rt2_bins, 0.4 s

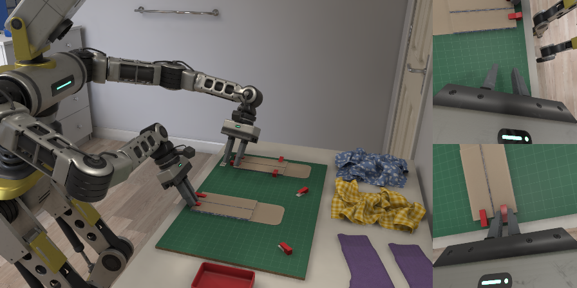R 470 -28 28, 51 -7 -86, -13 -99 0, 12. L 553 152 73, -22 -43 -87, -89 46 0, 30. Base. Camera 715 -1020 638, -16 90 -39, 98 18 0

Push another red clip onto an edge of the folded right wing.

0 128 128 128 128 128 128 195 133 142 125 137 124 105 186 128 128 128
